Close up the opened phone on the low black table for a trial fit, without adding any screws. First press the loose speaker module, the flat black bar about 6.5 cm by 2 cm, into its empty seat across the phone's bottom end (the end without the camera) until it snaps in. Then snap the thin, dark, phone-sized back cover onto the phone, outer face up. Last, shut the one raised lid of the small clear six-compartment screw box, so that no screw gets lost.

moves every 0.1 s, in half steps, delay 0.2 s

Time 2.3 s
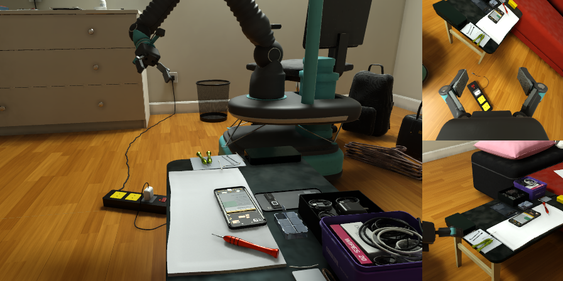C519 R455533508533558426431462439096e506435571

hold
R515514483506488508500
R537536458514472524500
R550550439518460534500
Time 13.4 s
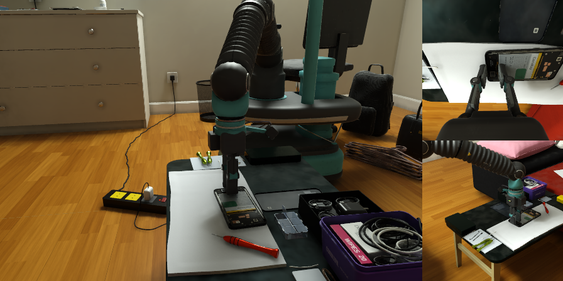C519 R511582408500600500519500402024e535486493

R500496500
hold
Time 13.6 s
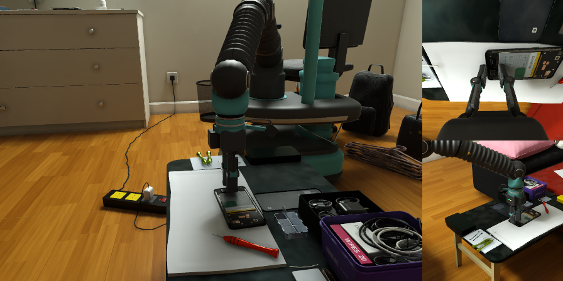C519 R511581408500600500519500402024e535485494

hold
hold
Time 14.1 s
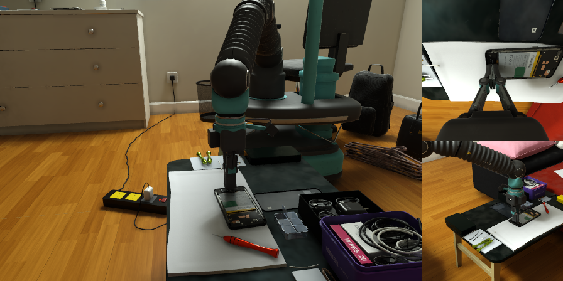C519 R511581408500600500519500402000e535485494

R500514500
R500508500
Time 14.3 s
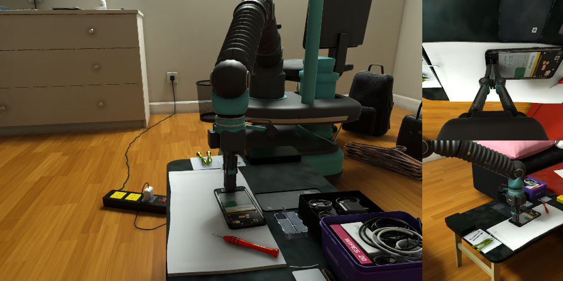C519 R511582408500600500519500402000e535486493

R501508502
R501510502
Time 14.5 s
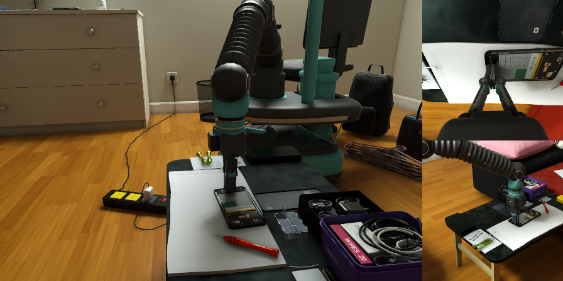C519 R511583408500600500519500402000e535486493

hold
hold
R501492502
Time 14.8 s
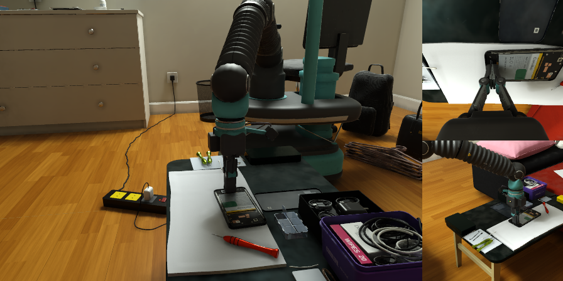C519 R511583408500600500519500402000e535486493

R504476499502502499540
R525468490502502489540
R547472480503502476540
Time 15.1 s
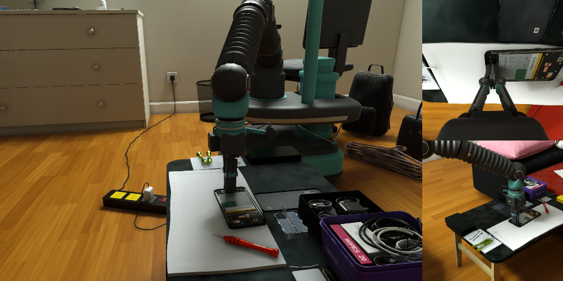C519 R511583408500600500519500402000e535486493

R561484475506504467540
R568490472507504464540
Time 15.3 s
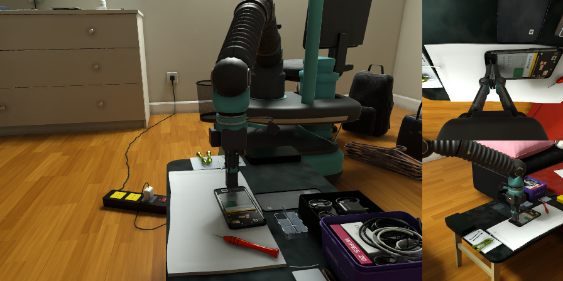C519 R513579407503600501518500402000e536486493

R573494469506504462540
R572496470505504465540
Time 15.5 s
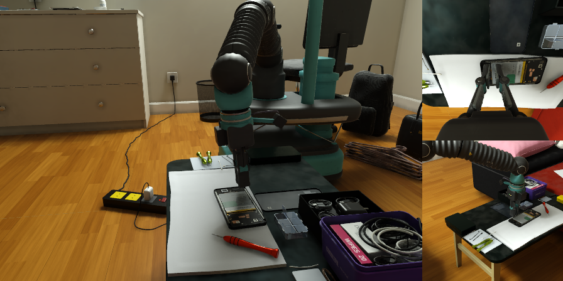C519 R520577404515599502517500401018e536490492

R546500483503502476540
R518500495500500490540
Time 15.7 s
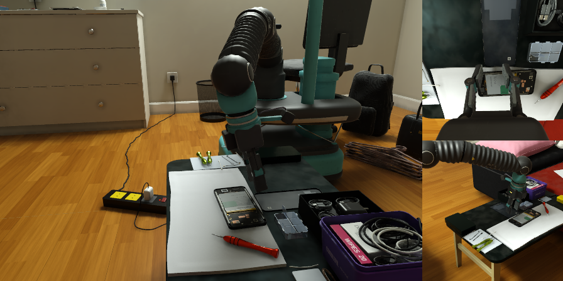C519 R527576401527596504516500401040e536498489

R502498499501500497534
hold
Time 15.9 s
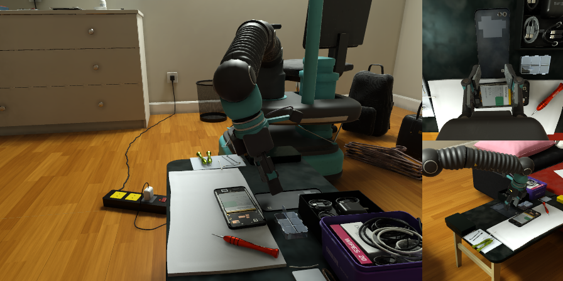C519 R533577399536593506515500401058e536505488

hold
hold
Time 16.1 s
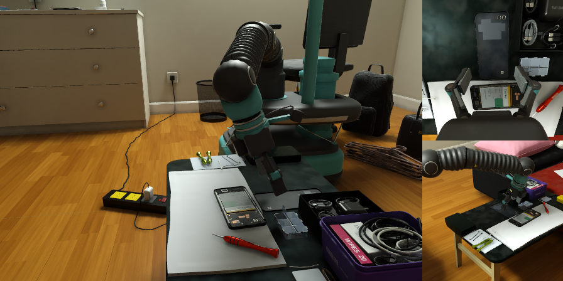C519 R533576399537593506515500401092e536506488

R494528499
R492552498500500500497
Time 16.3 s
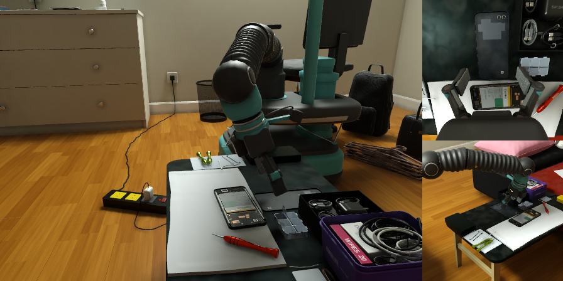C519 R533576399537593506515500401092e536507488

R494552499
R496526498498502501492
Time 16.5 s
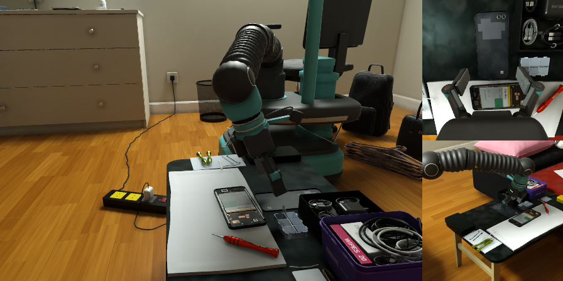C519 R533578399537593506515500401092e536509488

R497514499
R500508500
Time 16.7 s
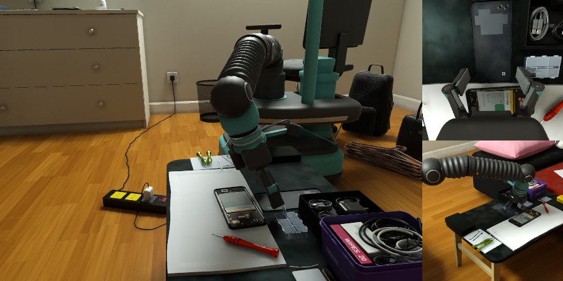C519 R532584399537593506515501401092e535514487

hold
hold
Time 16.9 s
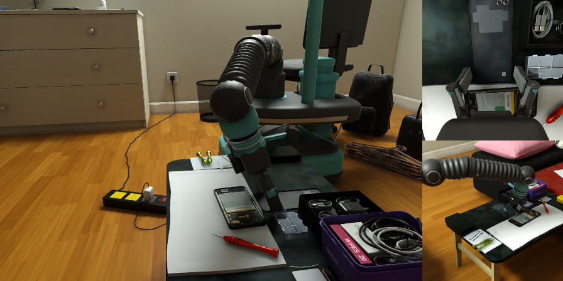C519 R532586399537593506514500401084e535514487

hold
R500500500500500500492
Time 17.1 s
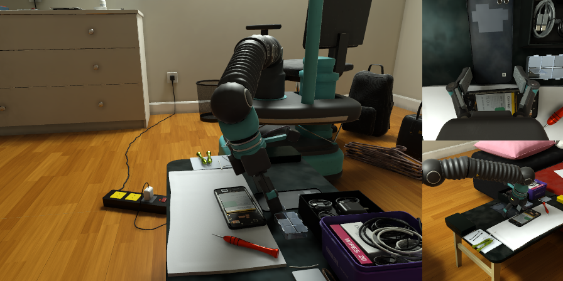C519 R532587399537593506514500401084e535515487

hold
hold
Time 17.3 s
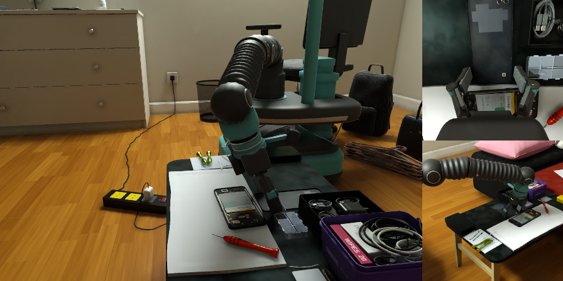C519 R532587399537593505514500401084e535515487

hold
hold
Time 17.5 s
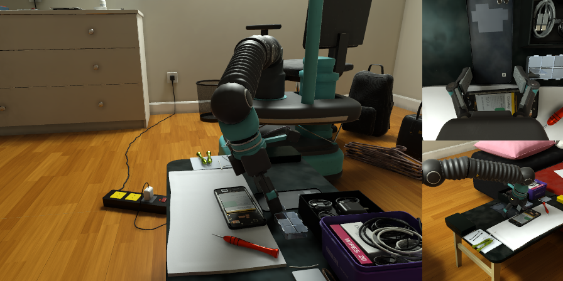C519 R532587399537593506514500401084e535515487

hold
hold
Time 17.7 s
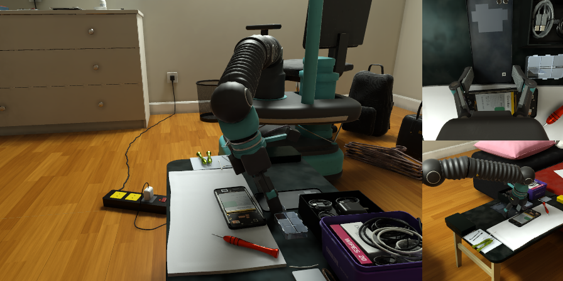C519 R532586399537593506514500401078e535515487

hold
R500494500
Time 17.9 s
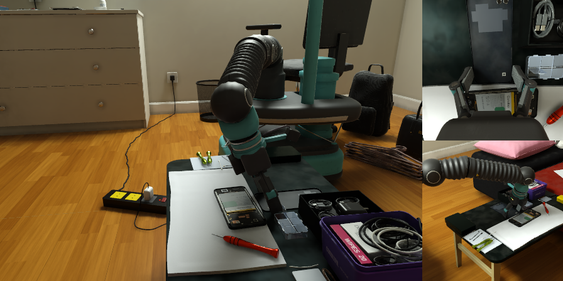C519 R532586399537593505514500401078e535515487

R500482500499498503500
R503450501497496517500
R507422503494496533500
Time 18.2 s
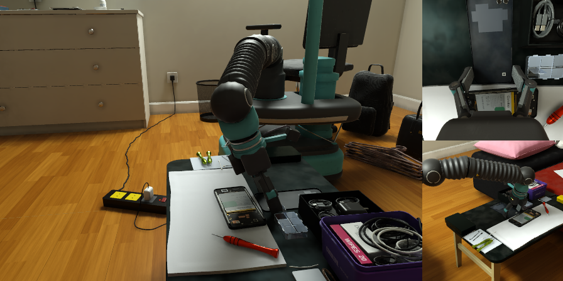C519 R532586399537593505514500401078e535514487

R515408504491494547500
R517414508491492554500
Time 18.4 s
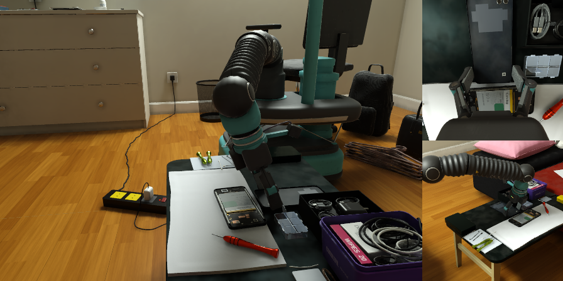C519 R532582399532594505515500401078e537508487

R523420509491492557500
R526428509489492558500
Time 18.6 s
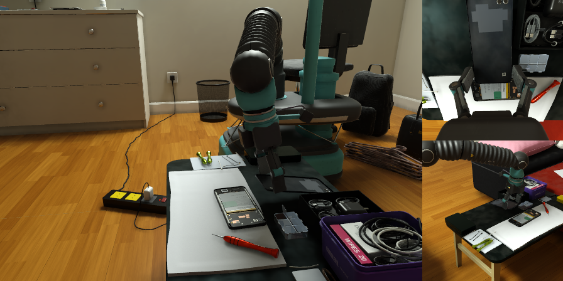C519 R533573399517599502517500401078e542492489

R530438508486492558500
R531446510486492558500
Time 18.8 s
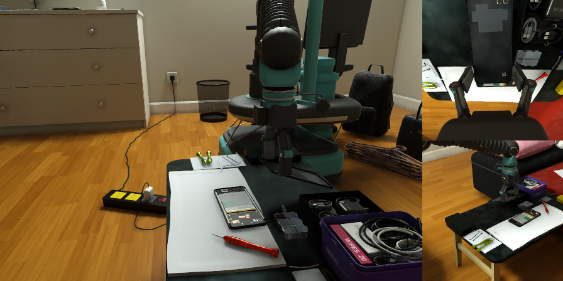C519 R536564400497600499520500402078e550480493

R531456510486494558500
R533466509485494556500
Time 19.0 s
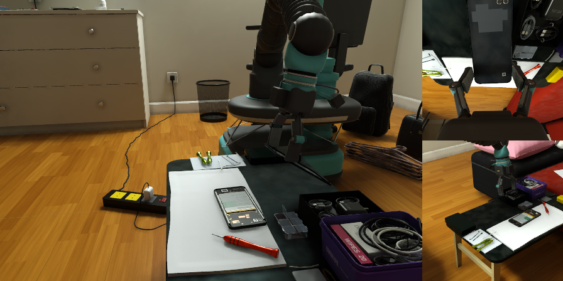C519 R539558401476597494523500403078e557472496

R531476510485492556500
R528484510484492557500
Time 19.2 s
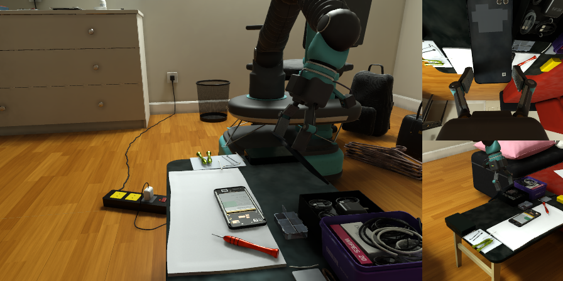C519 R542553402457590488526500403078e564467499

R527494508484492557500
R525502507482494556500
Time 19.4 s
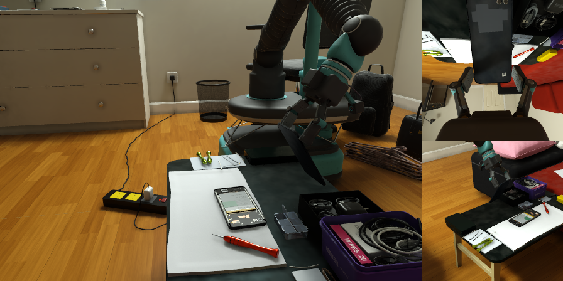C519 R545550403441579482528500404078e571464501

R522510507480492555500
R516516506480492555500
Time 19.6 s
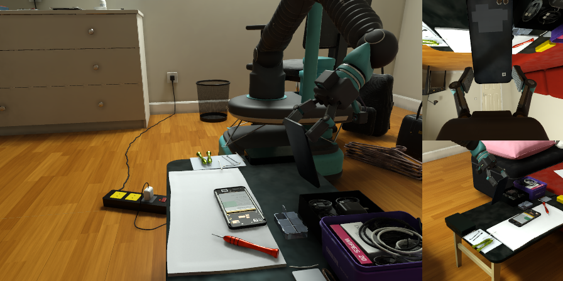C519 R548549404427564476531500405078e576465501

R509526503480492555500
R506530501480494552500
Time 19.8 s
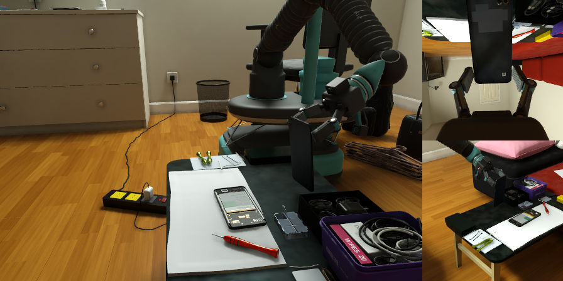C519 R550550405417547470534500406078e581468500

R503524501486496536500
R501510502
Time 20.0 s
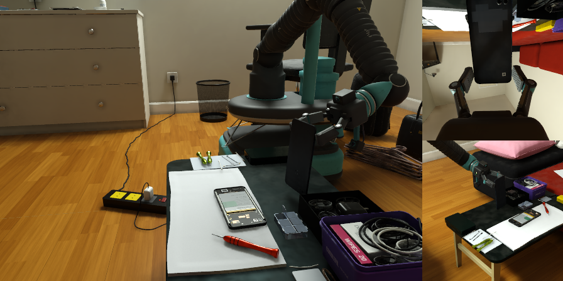C519 R551552405411527465537500407078e585474497

hold
hold
